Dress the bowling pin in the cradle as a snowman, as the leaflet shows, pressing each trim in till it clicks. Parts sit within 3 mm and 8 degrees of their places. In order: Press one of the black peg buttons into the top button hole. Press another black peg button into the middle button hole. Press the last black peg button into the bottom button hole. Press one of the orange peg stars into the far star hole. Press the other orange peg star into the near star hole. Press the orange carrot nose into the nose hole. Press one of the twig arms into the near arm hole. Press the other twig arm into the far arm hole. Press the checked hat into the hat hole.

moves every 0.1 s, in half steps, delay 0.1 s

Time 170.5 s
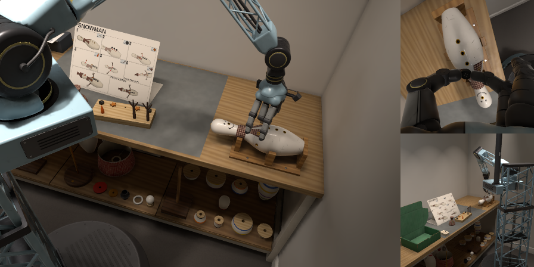C546 R580697459516599496436507424017t500476658i530603672m500517660r470603672e481554468

hold
hold
R498500501
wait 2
R499500502
hold
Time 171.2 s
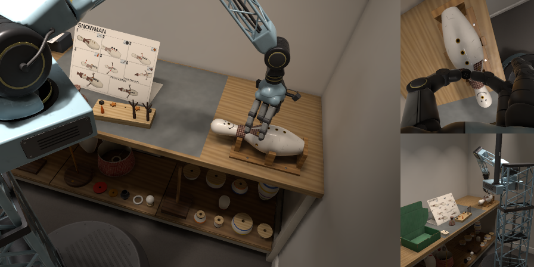C546 R580697459516599496436507424017t500476658i530603672m500517660r470603672e481553468

R500502500t500504498
R502512494502500499500t500505498i500497502m500493497r500497502
R505526491504500495500i500495503r500495503
R507534492506498495500i500494503r500494503
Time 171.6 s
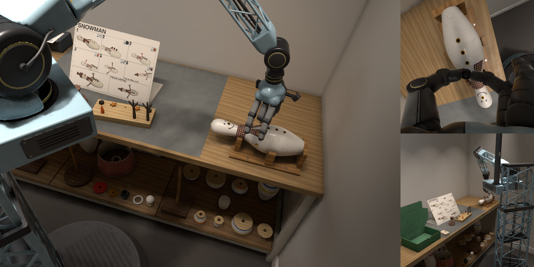C546 R580698459516599497436508424017t500476658i530603672m500517660r470603672e481554468

R505534491506498495500t500505497i500495502m500492496r500495502
R504526493i500496502r500496502
R503520497
R502516501i500498501r500498501
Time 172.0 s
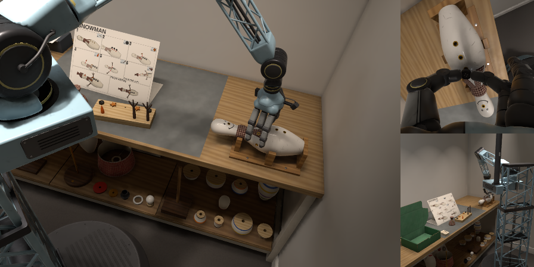C546 R581705457519598500437512423016t500477658i530596675m500517660r470597675e486556465

R502514499t500505498
R501508496
hold
hold
